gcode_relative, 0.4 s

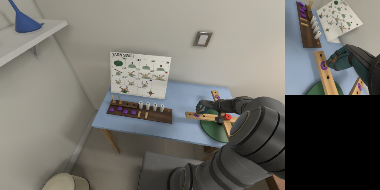R 406 -86 133, -1 5 -100, 80 61 2, 0, tips 12 34 104, 17 49 105, 3 44 105. Base. Camera 16 171 682, 64 11 -76, 17 -99 0

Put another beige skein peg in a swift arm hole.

G91 G1 X1.1 Y1.2 Z-17.6 A-3.1 B-0.5 C0.0 S0.0
